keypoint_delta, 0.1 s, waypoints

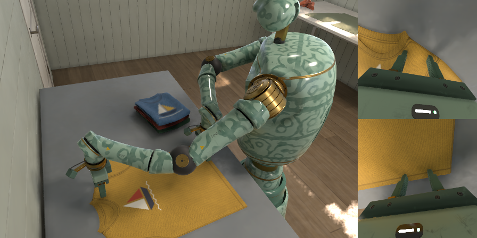R 147 819 848, 0 100 -1, -45 0 89, 51. L -242 822 656, 1 100 0, -45 0 89, 51. Base. Camera 1641, 3 60 80, 100 -5 0

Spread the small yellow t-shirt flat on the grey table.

R500505500499499499501499500 L500505500500500500500501500 B500500500
